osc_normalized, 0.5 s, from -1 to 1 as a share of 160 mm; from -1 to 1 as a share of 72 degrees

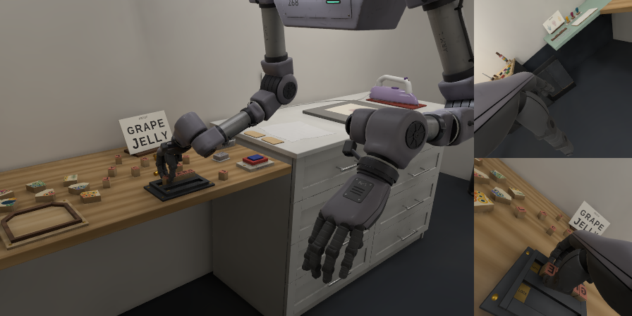R 270 -400 39, 1 -8 -100, 3 -100 8, 24, tips 15 26 124, 22 65 125, 5 65 125, -12 42 56, -28 39 52. L 347 327 166, 0 0 -100, -100 0 0, 96, tips 15 12 123, 26 -105 124, 5 -106 125, -16 -106 122, -40 -102 103. Base. Camera 829 673 544, -58 -74 -35, -79 61 1

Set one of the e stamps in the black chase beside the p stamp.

[0.002, -0.005, 0.096, 0.000, 0.000, 0.000, 0.27, -0.001, -0.038, 0.001, 0.007, 0.037, 0.001, 0.000, 0.042, 0.002, -0.001, -0.006, 0.032, 0.001, -0.004, 0.026, 0.000, 0.000, 0.000, 0.000, 0.000, 0.000, -1.00, 0.000, 0.000, 0.000, 0.000, 0.000, 0.000, 0.000, 0.000, 0.000, 0.000, 0.000, 0.000, 0.000, 0.000, 0.000, 0.000, 0.000, 0.000]
